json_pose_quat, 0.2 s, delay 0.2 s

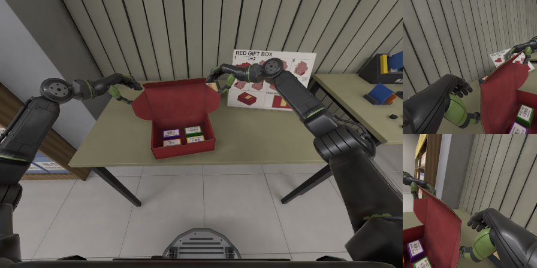R 649 -51 1006, 3 63 -78, 69 55 47, 50, tips 15 15 124, 21 79 125, 4 80 125, -13 80 122, -28 82 109. L 594 261 1002, 25 -57 -78, -85 25 -46, 50, tips 15 -14 124, 21 -79 126, 4 -79 126, -13 -80 122, -27 -82 109. Base. Head 0 49. Camera 103 1 1332, 66 0 -75, 0 -100 0
{"right": {"position": [0.649, -0.051, 1.006], "rotation": [0.112, -0.357, -0.873, -0.313], "gripper": 0.050, "thumb": [0.015, 0.015, 0.124], "index": [0.021, 0.079, 0.125], "middle": [0.004, 0.080, 0.125], "ring": [-0.013, 0.080, 0.122], "little": [-0.028, 0.082, 0.109]}, "left": {"position": [0.594, 0.261, 1.002], "rotation": [0.053, 0.517, -0.789, 0.327], "gripper": 0.050, "thumb": [0.015, -0.014, 0.124], "index": [0.021, -0.079, 0.126], "middle": [0.004, -0.079, 0.126], "ring": [-0.013, -0.080, 0.122], "little": [-0.027, -0.082, 0.109]}, "base": [0.000, 0.000, 0.000], "head": [0.001, 0.851]}

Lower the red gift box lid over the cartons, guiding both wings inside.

{"right": {"position": [0.638, -0.034, 1.006], "rotation": [0.111, -0.357, -0.873, -0.314], "thumb": [0.015, 0.015, 0.125], "middle": [0.004, 0.079, 0.125], "little": [-0.028, 0.083, 0.109]}, "left": {"position": [0.586, 0.239, 1.004], "rotation": [0.052, 0.517, -0.789, 0.328], "index": [0.021, -0.078, 0.126], "little": [-0.027, -0.082, 0.110]}, "head": [0.003, 0.851]}
